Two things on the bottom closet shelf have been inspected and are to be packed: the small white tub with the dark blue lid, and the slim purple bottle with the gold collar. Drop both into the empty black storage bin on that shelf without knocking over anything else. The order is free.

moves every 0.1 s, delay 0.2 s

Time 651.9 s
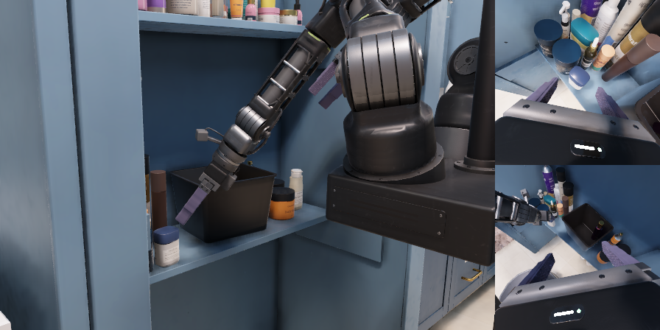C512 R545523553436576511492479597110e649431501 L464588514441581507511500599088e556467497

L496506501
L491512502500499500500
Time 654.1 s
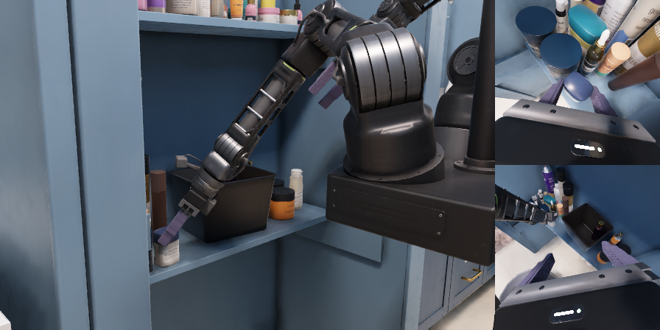C512 R545523553436576511492479597110e649431501 L452604516441581505509500600061e544483503

hold
hold
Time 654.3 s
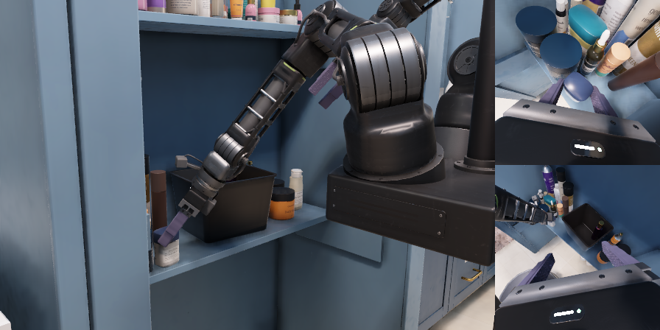C512 R545523553436576511492479597110e649431501 L452604516441581505509500600061e544483503

hold
hold
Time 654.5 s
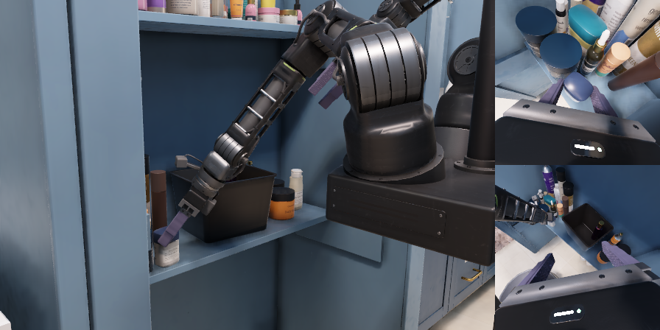C512 R545524553436576511492479597110e649431501 L452604516441581505509500600061e544483503

hold
L501491499
L501481499
L501467500
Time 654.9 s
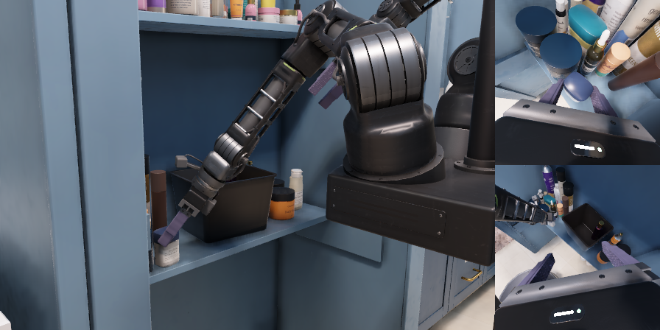C512 R545524553436576511492479597110e649431501 L452603516442581505509500600061e544482502

L503457499
L503449499
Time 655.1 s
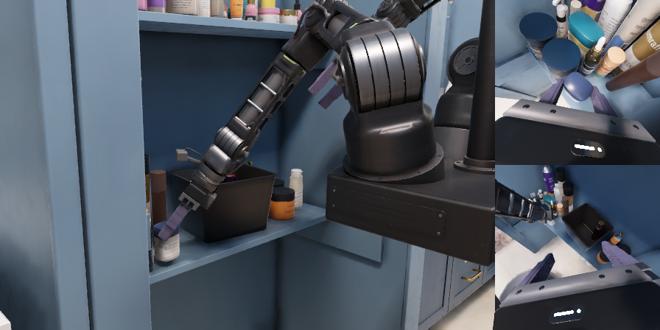C512 R545523553436576511492479597110e649431501 L453596516442581505509500600061e544475500

L503446499
L504446503500501500500
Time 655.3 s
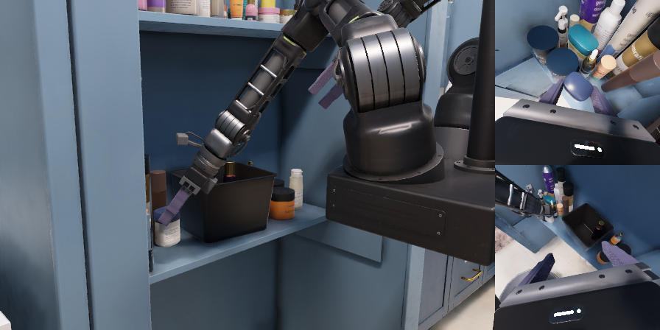C512 R545523553436576511492479597110e649431501 L453582516442581505509500600061e543464495

L507448509500502500500
L510453521500505500500
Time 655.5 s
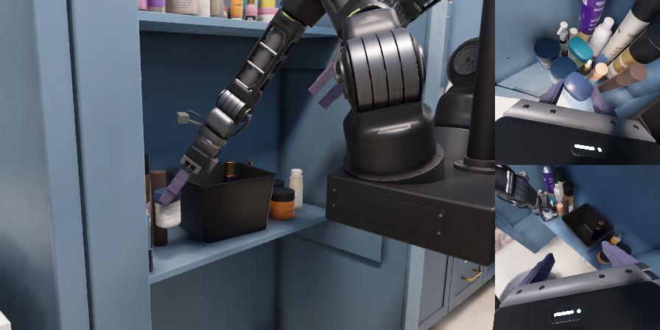C512 R545523553436576511492479597110e649431501 L455571517442581506510500599061e541453487

L513461533500508500500
L515474543500510501500
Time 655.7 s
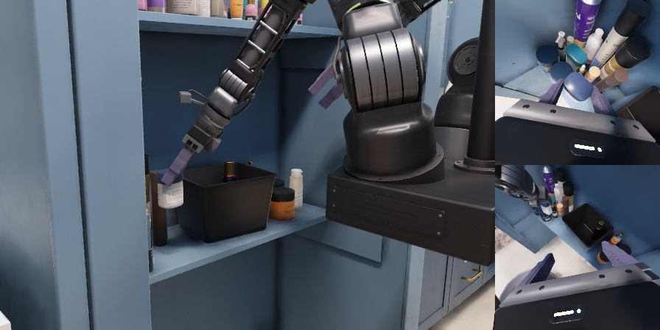C512 R545523553436576511492479597110e649431501 L457561523442581509515500599061e539445478

L517486549501511501500
L518494552501512500500
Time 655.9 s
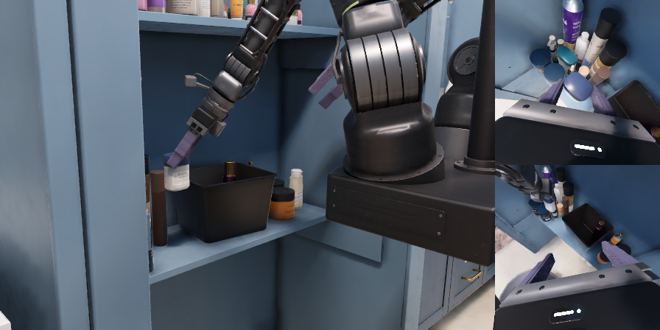C512 R545523553436576511492479597110e649431501 L460557530443581512520501598061e538443476

L518498552500513500500e497512513
L518500552501513500500e498514515
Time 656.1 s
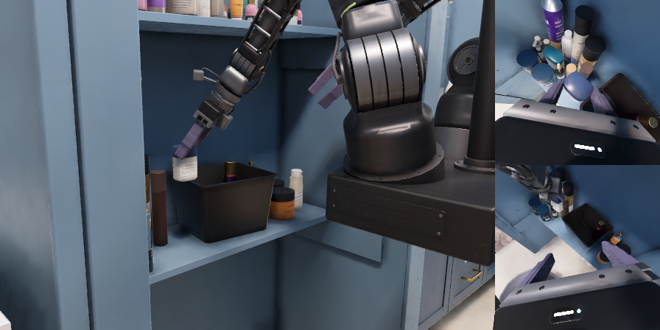C512 R545523553436576511492479597110e649431501 L464556542444581517529500596061e537445477

L518500552501513500500
L517500548501512500500
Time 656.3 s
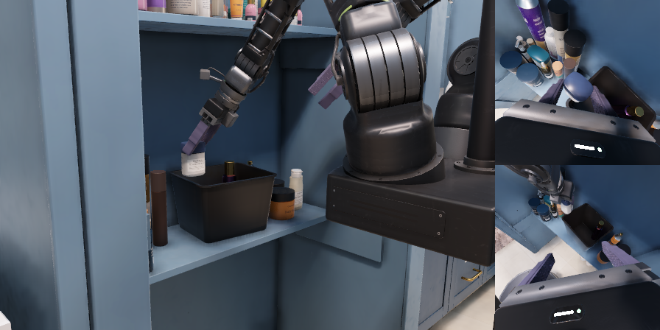C512 R545523553436576511492479597110e649431501 L468556554446581522538500592061e537448481

L515500543501511500500
L512499533501509500500
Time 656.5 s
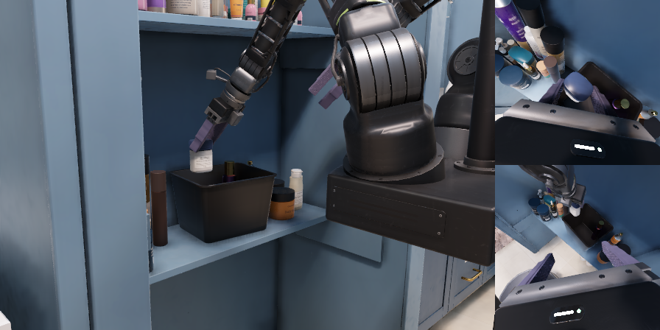C512 R545523553436576511492479597110e649431501 L472557565448581527547501588061e535452484

L508498521501506500500
L504498509
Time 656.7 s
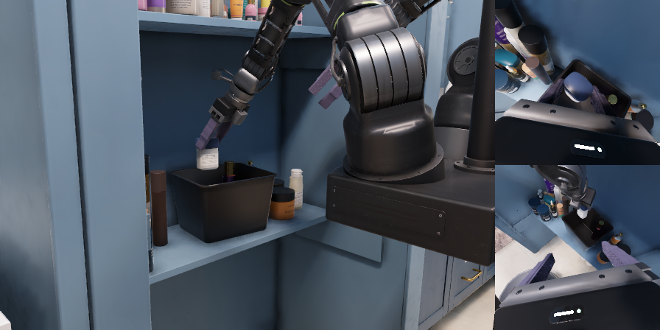C512 R545524553436576511492479597110e649431501 L474557573450581530553500585061e533455486

hold
hold
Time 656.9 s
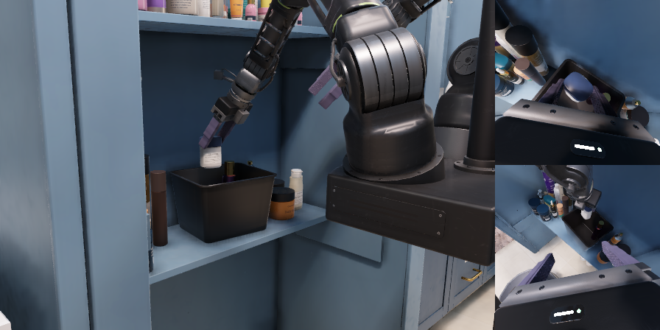C512 R545523553436576511492479597110e649431501 L475557575451581532555500584061e533455487

hold
L499506501
L496515502
